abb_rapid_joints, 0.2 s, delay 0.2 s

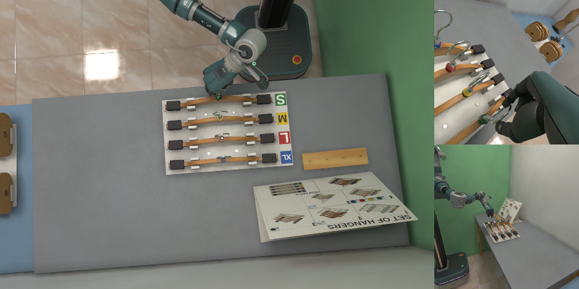R joints 53 67 -66 122 39 -104 112, 457 -324 972, -1 -1 -100, 43 -90 0, 13, tips 12 27 125, 15 66 127, 6 44 73, -10 41 65, -22 39 58. Torso joints 768. Base. Camera 782 -352 2119, -13 1 -99, 9 100 -1
MoveAbsJ [52.7,67.0,-65.8,121.6,38.6,-104.4,112.2], vmax, fine, tool0;
g_MoveTo 13.3;
Set_thumb [12.2,26.7,125.4];
Set_index [15.1,66.3,126.8];
Set_middle [6.4,43.7,72.7];
Set_ring [-9.6,40.6,64.6];
Set_little [-21.5,38.9,58.2];
Set_torso [768.0];
Set_base [0.0,0.0,0.0];

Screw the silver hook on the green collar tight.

MoveAbsJ [52.0,74.0,-65.6,125.9,37.2,-90.5,96.8], vmax, fine, tool0;
g_MoveTo 71.4;
Set_thumb [15.2,-12.3,123.4];
Set_index [15.1,105.3,123.8];
Set_middle [6.4,43.7,74.4];
Set_ring [-9.6,40.6,66.1];
Set_little [-20.7,38.9,59.0];
Set_base [0.0,0.1,0.0];
